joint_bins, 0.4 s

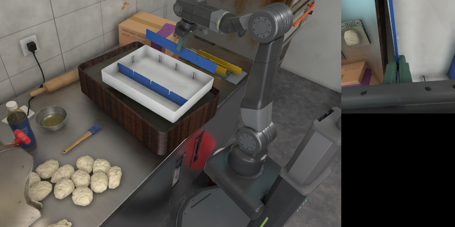R joints -6 20 75 2 73 -9, 563 -7 1102, 21 5 -98, -26 97 -1, 3. Torso joints 403. Base. Camera -266 757 1766, 53 -48 -69, -61 -79 8

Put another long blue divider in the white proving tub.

93 125 141 120 116 164 0 128 128 128 128
